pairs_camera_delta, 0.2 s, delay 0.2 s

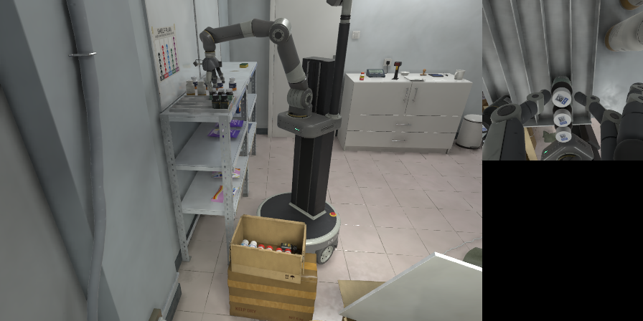R -168 -427 1721, 3 89 46, 23 -45 86, 44, tips 0 -34 176, 30 121 161, 0 33 178, -30 125 157. Base. Camera 1577, -3 -89 -46

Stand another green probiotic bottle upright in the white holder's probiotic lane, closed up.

position x=+0 y=+0 z=+0 grip=-26 thumb thumb_x=+0 thumb_y=+9 thumb_z=+0 index index_x=+0 index_y=+4 index_z=-4 middle middle_x=+0 middle_y=-11 middle_z=+0 ring ring_x=+0 ring_y=+0 ring_z=+0 | base forward=+0 left=+0 turn_left=+0.0
